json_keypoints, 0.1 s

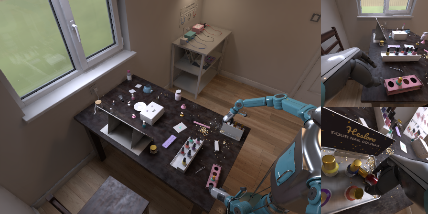R 472 -421 777, -15 -10 -98, 71 68 -18, 28, tips 15 17 125, 15 76 126, 7 44 74. L 431 230 937, 11 -63 -77, -99 -17 0, 21, tips 15 -22 124, 15 -72 125, 6 -43 74. Base. Camera 522 787 2058, 31 -64 -71, -90 -44 0
{"right": {"points": [489.9, -409.5, 895.4, 454.6, -437.6, 781.6, 488.8, -404.7, 773.1], "thumb": [15.1, 16.8, 124.5], "index": [14.7, 76.4, 125.8], "middle": [6.6, 43.6, 73.9]}, "left": {"points": [418.0, 306.3, 1029.4, 410.6, 226.9, 937.3, 451.4, 234.0, 937.3], "thumb": [15.3, -21.5, 124.2], "index": [15.5, -72.3, 125.0], "middle": [6.3, -43.3, 74.2]}, "base": [0.0, 0.0, 0.000]}

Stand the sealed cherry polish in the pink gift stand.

{"right": {"points": [489.9, -409.5, 895.3, 455.0, -437.2, 781.5, 488.3, -405.1, 773.2], "thumb": [15.1, 19.3, 124.5], "index": [14.7, 73.8, 125.7], "middle": [6.6, 43.6, 74.1]}, "left": {"points": [417.8, 306.2, 1029.3, 410.3, 226.8, 937.2, 451.2, 233.9, 937.2], "thumb": [15.3, -20.9, 124.2], "index": [15.4, -72.6, 125.0], "middle": [6.3, -43.3, 74.3]}}
